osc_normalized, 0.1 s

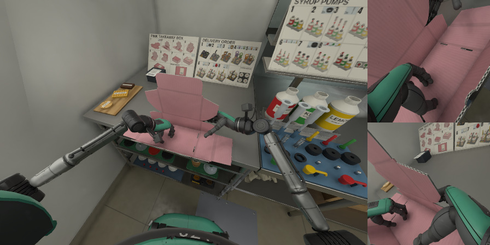R 491 -28 95, -18 85 -50, 98 17 -6, 96, tips 15 -12 123, 20 97 126, 4 106 125, -13 107 122, -28 104 102. L 456 146 18, 1 -1 -100, -81 58 -1, 35, tips 15 -22 124, 24 -72 126, 6 -73 125, -9 -40 66, -21 -40 59. Base. Head 7 42. Camera 117 17 508, 68 9 -73, 12 -99 -1

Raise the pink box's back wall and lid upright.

[0.003, 0.005, -0.031, -0.034, -0.014, -0.001, -0.87, 0.000, 0.041, 0.006, -0.001, 0.015, 0.001, -0.001, -0.025, 0.003, 0.000, -0.023, 0.000, 0.002, -0.019, 0.009, 0.000, 0.000, 0.000, 0.000, 0.000, 0.000, 0.32, 0.000, 0.000, 0.000, 0.000, 0.000, 0.000, 0.000, 0.000, 0.000, 0.000, 0.000, 0.000, 0.000, 0.000, 0.000, 0.000, 0.000, 0.000, 0.000, 0.000]
